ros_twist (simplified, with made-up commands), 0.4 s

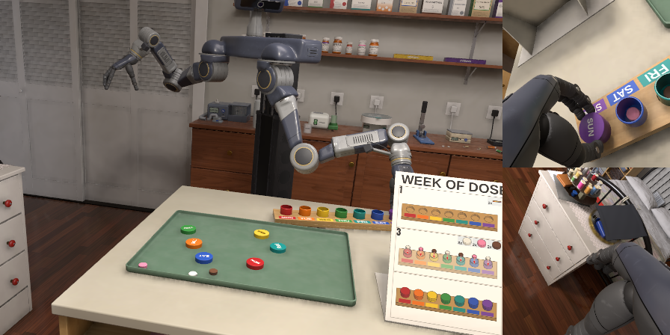R 419 -369 1101, 0 0 -100, 97 -26 0, 96, tips 15 -12 123, 21 106 124, 4 106 125, -13 107 122, -28 104 102. L -66 669 851, 0 0 -100, -52 -86 0, 35, tips 15 -20 124, 24 -70 125, 6 -70 125, -10 -43 56, -22 -42 51. Base. Camera 1013 1368 1290, -57 -77 -27, -81 58 7

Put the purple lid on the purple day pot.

right_twist: {linear: {x: 0.000, y: 0.000, z: 0.000}, angular: {x: 0.00, y: 0.00, z: 0.00}}
right_gripper: {position: 0.096}
right_thumb: {thumb_x: 0.000, thumb_y: 0.000, thumb_z: 0.000}
right_index: {index_x: 0.000, index_y: 0.000, index_z: 0.000}
right_middle: {middle_x: 0.000, middle_y: 0.000, middle_z: 0.000}
right_ring: {ring_x: 0.000, ring_y: 0.000, ring_z: 0.000}
right_little: {little_x: 0.000, little_y: 0.000, little_z: 0.000}
left_twist: {linear: {x: 0.000, y: 0.000, z: 0.000}, angular: {x: 0.00, y: 0.00, z: 0.00}}
left_gripper: {position: 0.042}
left_thumb: {thumb_x: -0.002, thumb_y: 0.039, thumb_z: 0.006}
left_index: {index_x: 0.003, index_y: -0.026, index_z: 0.004}
left_middle: {middle_x: 0.000, middle_y: -0.024, middle_z: 0.004}
left_ring: {ring_x: 0.000, ring_y: 0.000, ring_z: 0.000}
left_little: {little_x: 0.000, little_y: 0.000, little_z: 0.000}
cmd_vel: {linear: {x: 0.000, y: 0.000}, angular: {z: 0.000}}
